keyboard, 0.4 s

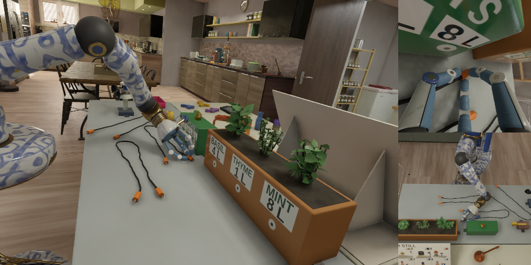R -2 357 769, 71 59 -38, -16 -40 -90, 17, tips 0 -16 146, 15 9 146, -14 8 147. Base. Camera 376, 4 33 94, 99 -11 0

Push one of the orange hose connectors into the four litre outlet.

> x11 thumb 0 11 -3 index 8 5 0 middle 9 -5 -5
